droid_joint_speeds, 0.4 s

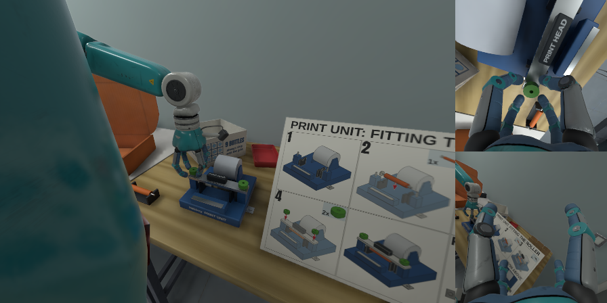R joints 25 45 0 126 -84 52 -90, 430 -166 422, 40 91 -7, 85 -40 -36, 126, tips 0 -73 123, 72 0 123, 0 72 123, -72 0 123. L joints 0 87 -26 131 -110 72 -38, 262 425 90, 1 0 -100, 13 -99 0, 37, tips 0 25 123, 26 0 123, 0 -25 123, -25 0 123. Torso joints 551. Base. Head 54 27. Camera 129 74 335, 52 72 -46, 81 -59 0

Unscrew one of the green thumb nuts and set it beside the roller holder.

[0.00, 0.00, 0.00, 0.00, 0.00, 0.00, 0.00, 0.00, 0.000, 0.000, 0.000, 0.000, 0.000, 0.000, 0.000, 0.000, 0.000, 0.000, 0.000, 0.000, 0.16, 0.11, -0.23, 0.00, 0.03, -0.13, -2.05, 0.70, 0.000, 0.000, 0.000, 0.000, 0.000, 0.000, 0.000, 0.000, 0.000, 0.000, 0.000, 0.000, 0.000, 0.000, 0.000, 0.000, 0.00, 0.00]
